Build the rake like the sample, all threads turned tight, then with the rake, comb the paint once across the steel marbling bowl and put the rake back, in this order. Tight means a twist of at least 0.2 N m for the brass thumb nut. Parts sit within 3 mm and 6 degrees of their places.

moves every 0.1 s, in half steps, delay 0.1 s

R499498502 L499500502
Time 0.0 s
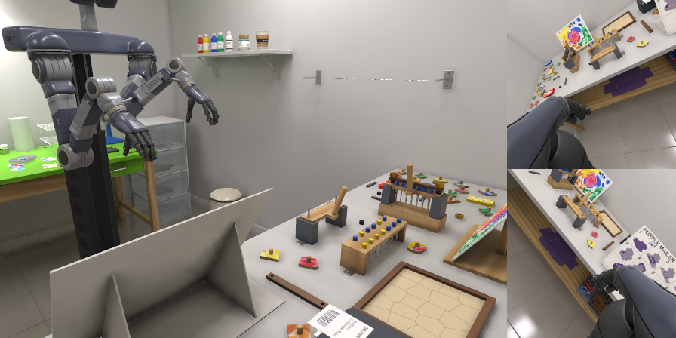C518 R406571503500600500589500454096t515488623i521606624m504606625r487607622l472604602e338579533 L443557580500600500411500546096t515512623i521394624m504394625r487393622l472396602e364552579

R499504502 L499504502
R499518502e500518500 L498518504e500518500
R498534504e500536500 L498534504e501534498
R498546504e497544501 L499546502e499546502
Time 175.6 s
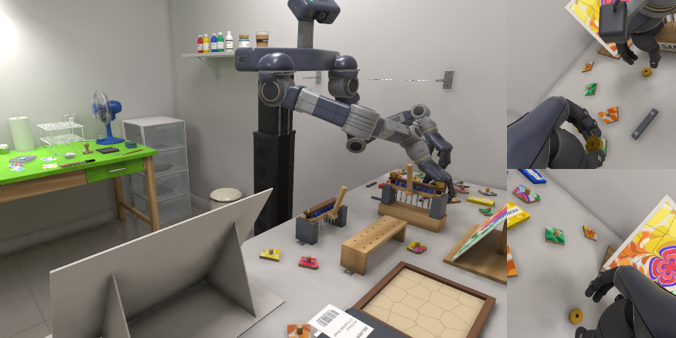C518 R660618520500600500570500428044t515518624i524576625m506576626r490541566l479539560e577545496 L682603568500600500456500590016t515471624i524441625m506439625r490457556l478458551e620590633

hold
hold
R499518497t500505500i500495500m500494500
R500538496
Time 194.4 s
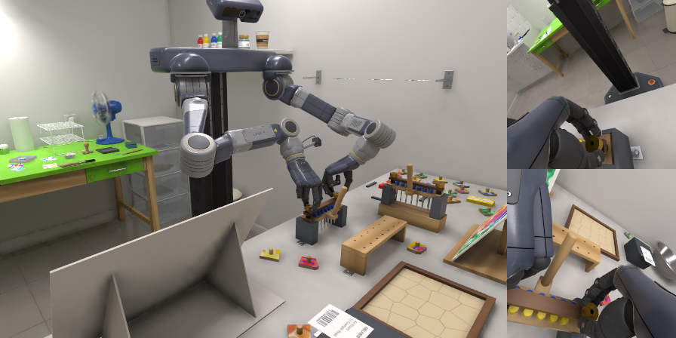C518 R539605475502600501545500411016t517531624i524558625m507564626r490543556l478542551e460560457 L565604501499600500591501458017t514471624i524441625m506438625r490457556l478458551e582555561

hold
hold
Rt498513496
R497498501500500500500 L497498501
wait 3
R493498501499494502500t499509497i499496498m499493497 L497500501501492498500t500491498i499503499m500507497
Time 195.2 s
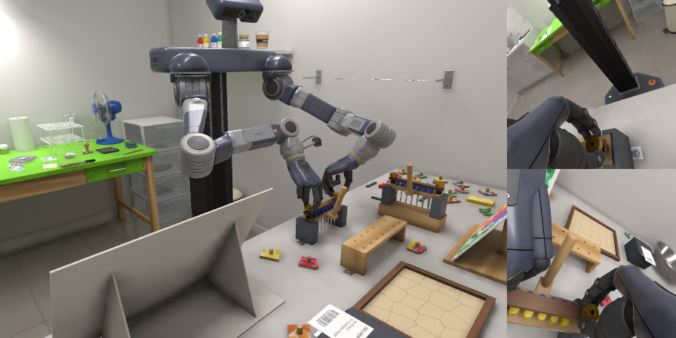C518 R539605475502600501545500411016t516530624i524558625m507564626r490543556l478542551e459560457 L565604500499600500591501459017t514471624i524441625m506439625r490457556l478458551e582555561

R489500500498480504500t500502500i500499500m500498500 L497500501501478498500t500498500i500501500m500502500
R491500500498444504500t500499500i500501500m500501500e446470478 L497500501501444498500t500501500i500499500m500499500
R493498501498408504500t499497500i500502500m500502500e417450469 L498500499500408500500t500502500i500497500m500498500
R493500501499394502500t499496500i499502500m500504500 L498500499500396500500t500503500i500496500m500497500
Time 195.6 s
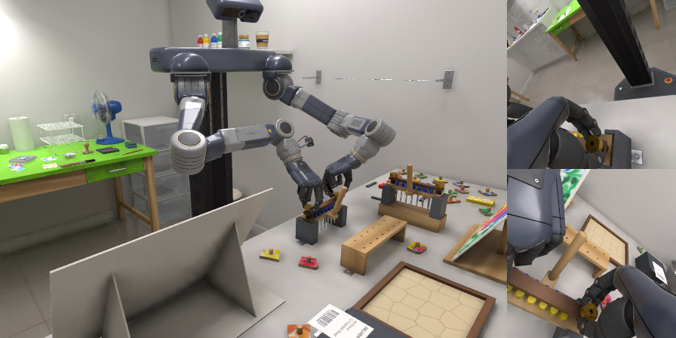C518 R538605475500600500575500434020t517528625i525562626m507565626r490543556l478542551e449554453 L565605500500600500600500498021t514473625i524439625m506436625r490457556l478458551e583561570

R495500502500396500500t499495499i499505499m500505499r500500501l500500501e429430477 L499498502500398500500t501505500i500493500m500495500r500500501l500500501
R497498503501410498500t499495500i499508499m500505499r500500503l500499504 L499498502498410499500t501504500i500492500m500495500r500501504l501502503
R497498501501424498500t499498500i499508499m500502499r500499504l500499503 L499498502498426499500t501501500i500495500r500503505l501503504e484536559
R500498500500434500500i500504500r500498507l501498505 L499498502500436500500r500502506l500501503
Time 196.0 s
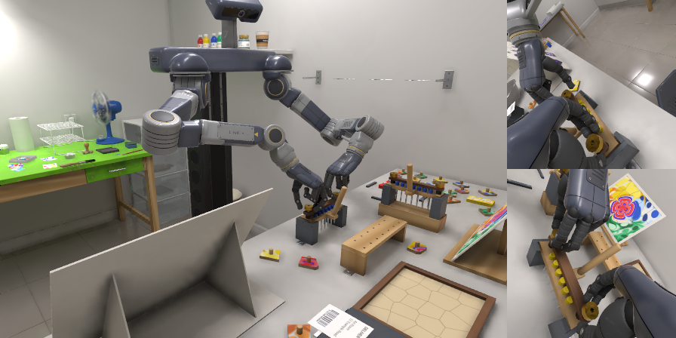C518 R537605475499600500600501502033t515523624i524571625m507571625r490542560l478541554e439539448 L565604500501600500576499565031t515477625i524431625m506431625r490459560l479460554e580572587

R501498498500436500500l500500503 L499498502499438502500r500501503l500501502
R500498500501436498500i500499500r500499505l500500502 L497498501499436502500r500500502l500500502
R500498500501436498500i500499500l500500502e511532505 L497498501500436500500r500500502
R500496504501434498500m499499500e514568513 L497500501500436500500m501499500l501500502
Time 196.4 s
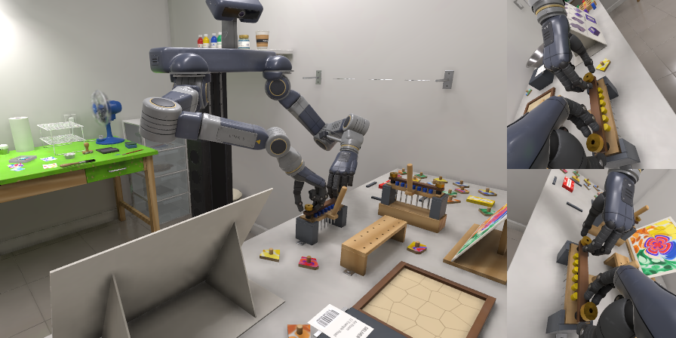C518 R538605475500600500591500542032t515524624i524570625m507570625r490540565l478540557e441537448 L565604500500600500542500591031t515476625i524431625m506431625r490460563l478461556e574578595

R498498504500422500500e534578517 L499500502500424500500r500500502
R497500501500402500500l501500501 L499500502502404501500r500500502l500500502
R499500502500388500500 L499498502502390501500r500500502l500500502
R498498504500386500500e613484507 L499498502500386500500
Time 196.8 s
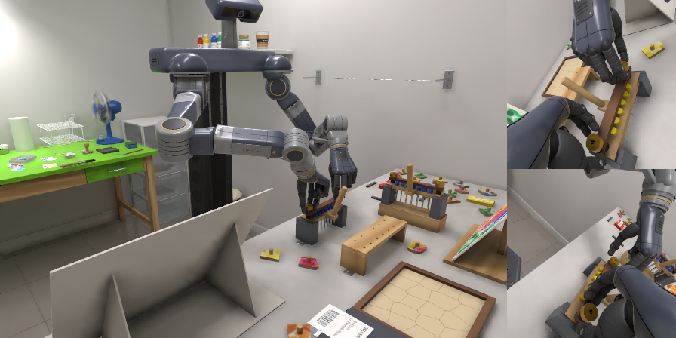C518 R538605475500600501533500594031t515524624i524570625m506570625r490540566l478540559e454548451 L565604500499600500465499594031t515476625i524431625m507430625r490460566l478461559e564586596

R498498504500386500500l500499501 L501500503501386498500
R499498502498386499500e619460523 L501500503501386498500e486500424
R499498502498416499500 L499498502501414498500
R498496499497462501500 L499498502501460498500
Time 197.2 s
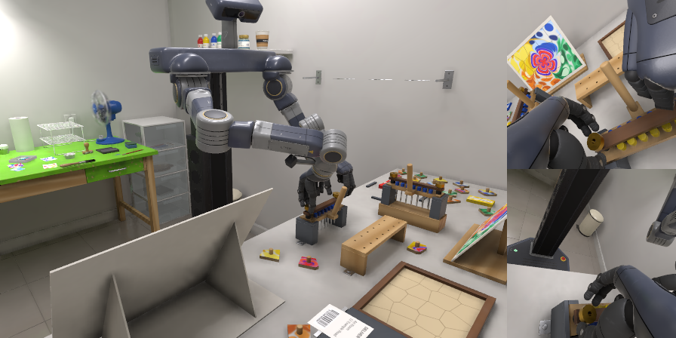C518 R538604475500600501468499595031t515524625i524570625m506570625r490540566l478539560e476541454 L565604500500600499415500552031t515476625i524431625m507430625r490460566l478461559e560588583

R496498500499490502500l501500500
hold
hold
R500500500 L498500499
